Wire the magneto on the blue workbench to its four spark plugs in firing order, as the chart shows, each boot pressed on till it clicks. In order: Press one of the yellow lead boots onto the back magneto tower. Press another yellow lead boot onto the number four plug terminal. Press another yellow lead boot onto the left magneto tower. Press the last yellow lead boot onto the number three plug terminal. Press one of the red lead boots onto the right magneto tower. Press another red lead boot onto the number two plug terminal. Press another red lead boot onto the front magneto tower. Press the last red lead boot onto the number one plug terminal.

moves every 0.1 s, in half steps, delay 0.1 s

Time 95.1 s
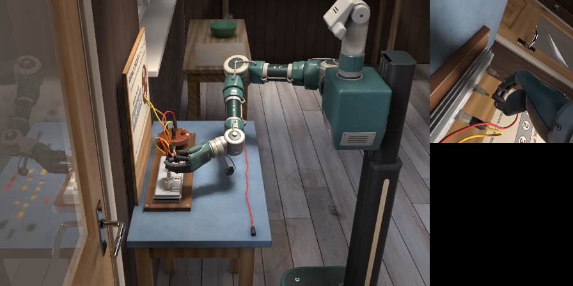C530 R460721608405516527473502404010t515532624i524556625m506557625r490542556l478542551e521676693

hold
hold
R502504500
R502508504500500502500
R502512504
R502514502
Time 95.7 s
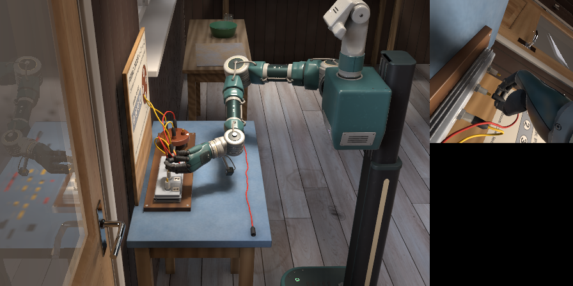C530 R460722609405515527473501404010t515532624i524556625m506557625r490542556l478542551e521678693

R502510500
R502506498
hold
hold
hold
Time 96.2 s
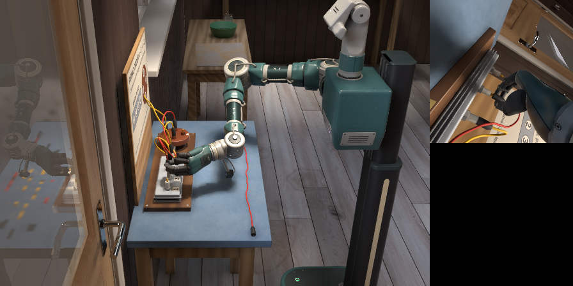C530 R460724609405515527473501404010t514532624i524556625m506557625r490542556l478542551e521679693

R502506502t504523492i497488495m499489494
R504510502t505528489i497485494m499486493
R504514504t505529489r500501500
R504518504m499486493
R504520504i496484493
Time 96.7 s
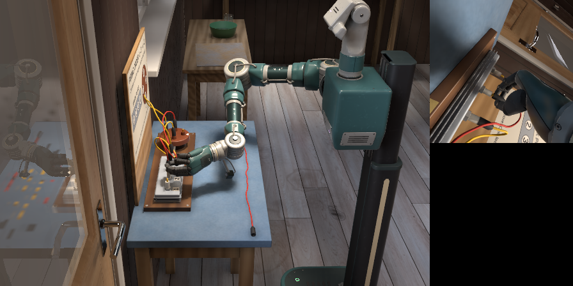C530 R461725609405514527473501404008t514533624i525556625m507557625r490543556l478542551e522680693

R504518504
R502516504
R502514504
R500514504
R498516504
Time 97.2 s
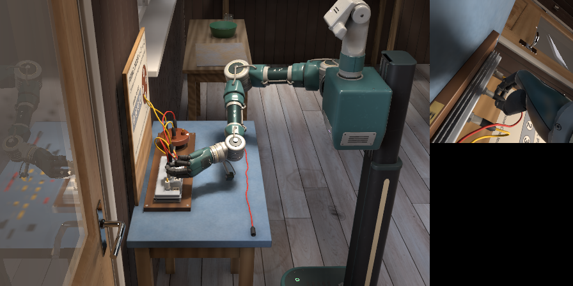C530 R461726609405514527473501404008t514534624i525556625m507557625r490543556l478542551e522681693

R500516504
Rt507528488i495484493
R502508502
R502500500
R500496500t509528489m499485492e498490498
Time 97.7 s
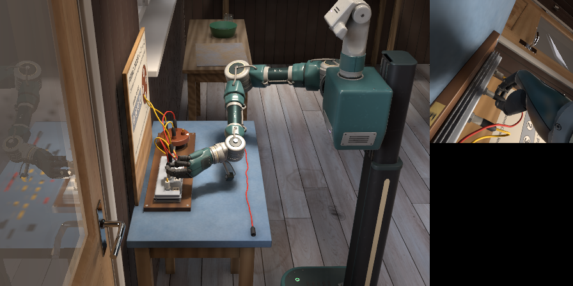C530 R461726609405514527473501404008t513534624i524556625m507557625r490543556l478542551e522681693

R500492500e498488498
hold
hold
hold
Rt502515496i498492497m498493497
Rt499500500i500499500m500499500
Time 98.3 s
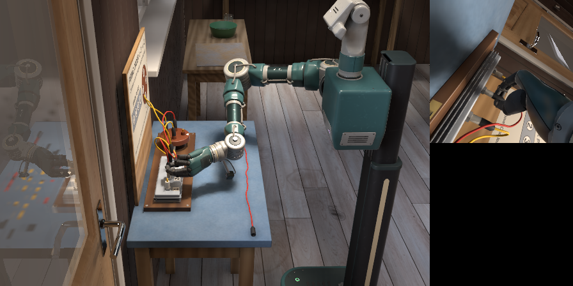C530 R461726609405515527473501404010t516532625i524557626m509558626r490543556l478542551e521679693

Rt500499500i500501500m500501500
Rt500499500i500502500m500502500
Rt500499499m500502499
Rt500498499i500502499m500502499
Rt500493499i500509499m500509499r500498503l501498502
Ri500511499m499509500r500499503l500499502
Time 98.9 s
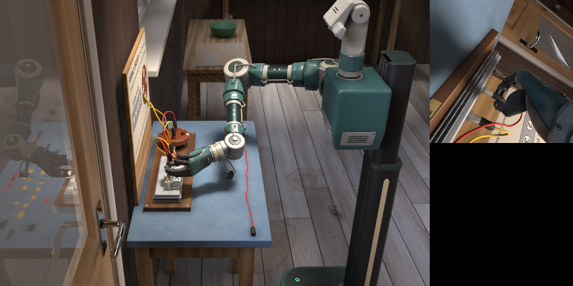C530 R461725610405515527473501404018t516529624i524561625m509562625r490543557l478542551e521679693

Rt499496500i500508500m498506500r500498507l500499504
Ri500502501m498502501l500499503
Rr500500504l501497504
Rt500501500r500500502l501498503
R508500496r500500502l501500504
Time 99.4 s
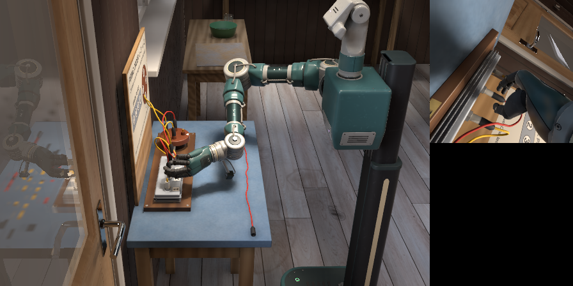C530 R461725610405515527473501404029t515525624i524569626m507569626r490541564l479538557e521679693

R520502496l500500502
R536500496r500499501
R550496498l500500501
R558486500496500486500e504490512
R562474506490502466500e506464528
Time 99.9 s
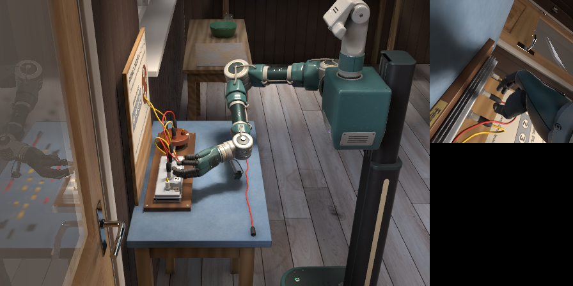C530 R471725609406519527473501404028t515525624i524568626m507569626r490540566l479539560e522680694

R558468520486502450500e514444548
R554474540484502440500e528440572
R548478556482502434500
R544484564482500434500
R542492566488494440500
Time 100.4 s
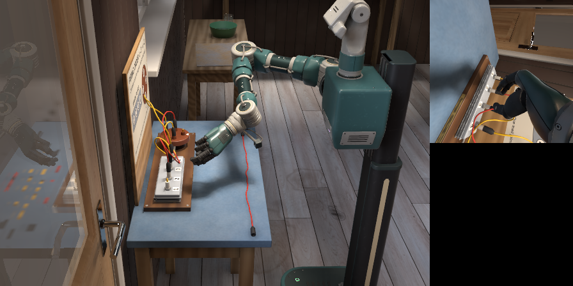C530 R485720621430568521473501404028t515525624i524568626m507569626r490540566l479539560e531665713

R538498564494482448500
R532502562500474456500
R528504564502472462500
R526506564502470466500e552480542
R524508566500468466500
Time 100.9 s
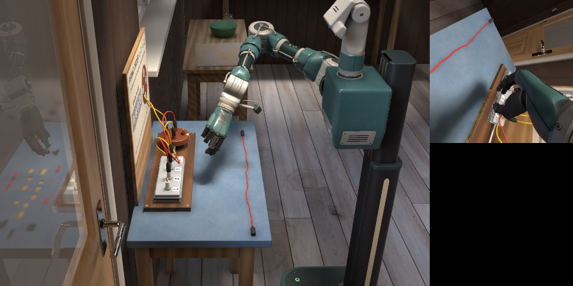C530 R495722638458591508496507400028t515525624i524568626m507569626r490540566l479539560e547654729

R528510574502464462500
R532512584504458456500
R534516590504454454500
R532518594504450454500
R532518596504444466500e500518502
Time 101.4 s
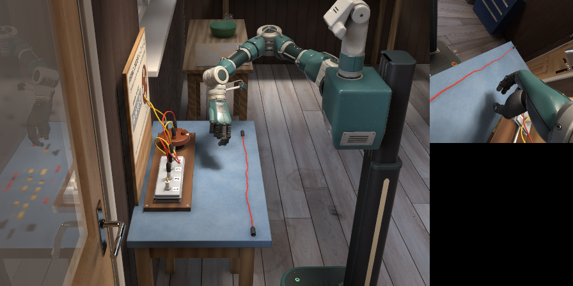C530 R505726660494600501536503407028t515525624i524568626m507569626r490540566l479539560e553662735

R532516596504438482500e502506502
R532516598506434490500
R530518600506432492500
R526520600506432494500
R524520598506432494500e506502504
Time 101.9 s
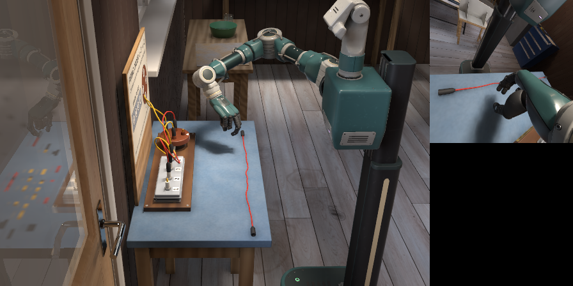C530 R513731686503600503583499444028t515525624i524568626m507569626r490540566l479539560e555664737

R526520598506432494500e506500504
R526518596506432494500
R524518580506442494500
R520520558506456496500
R518524530504476498500
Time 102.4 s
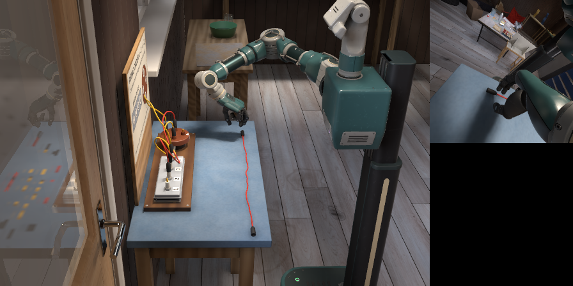C530 R520736708504600508600496495028t515525624i524568626m507569626r490540566l479539560e558665739

R518524506
R512516496502498500500
R504506496
hold
R502500498
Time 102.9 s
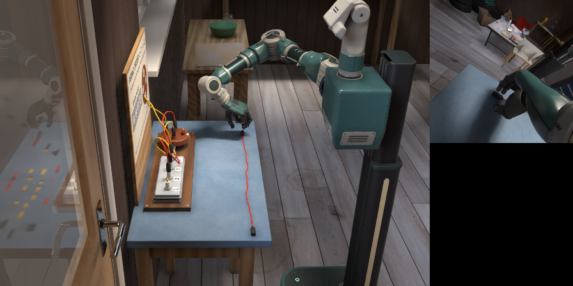C530 R522739709504600509600496499028t515525624i524568626m507569626r490540566l479539560e559666739

hold
hold
R512510496
R522522492500502500500
R524528492
R520524494500502500500
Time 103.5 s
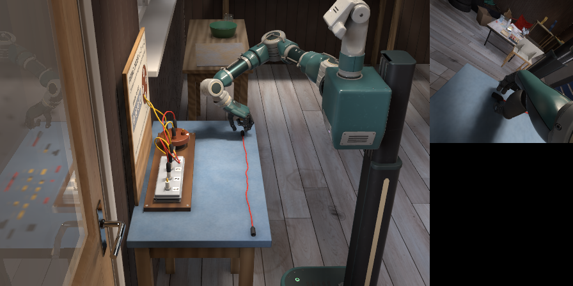C530 R525743708504600509600496498028t515525624i524568626m507569626r490540566l479539560e560668740

R512520494
R506516496e494502496
R502510498e494498496
hold
hold
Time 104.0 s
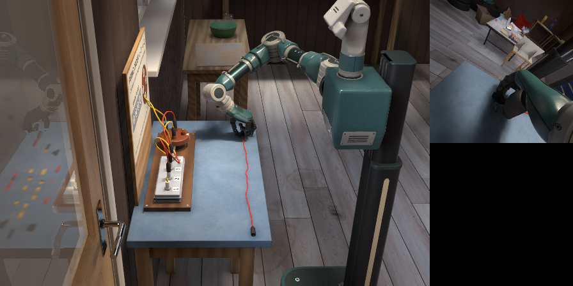C530 R527747707504600509600496497028t515526624i524568626m507569625r490540566l479539560e560668740

Rm499499500
hold
Rt499499501
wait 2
R504502498t500501501i500496500m501497500
R504502498500500498500t500504500i500494500m501495500
Rt500505500i500494500m500495500
Rt500507500i500494500m500495500
